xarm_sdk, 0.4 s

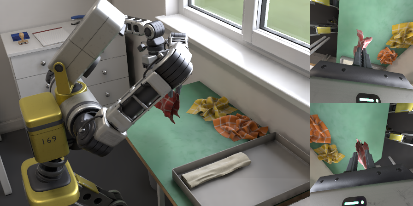R 406 -26 225, -2 14 -99, -99 -10 0, 22. L 396 65 227, 1 -15 -99, 99 10 0, 3. Base. Camera -143 -1078 875, 35 79 -50, 90 -43 -5
right.set_servo_cartesian([405.9, -25.9, 224.8, 179.8, 8.1, -84.2])
right.set_gripper_position(173)
left.set_servo_cartesian([395.9, 64.9, 226.9, -179.9, 8.5, 95.7])
left.set_gripper_position(27)
base.move(0.0, 0.0, 0.0)

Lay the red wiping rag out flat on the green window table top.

right.set_servo_cartesian([406.9, -42.3, 227.4, 179.9, 8.6, -84.2])
left.set_servo_cartesian([395.7, 65.5, 226.9, -180.1, 12.2, 95.7])
left.set_gripper_position(0)
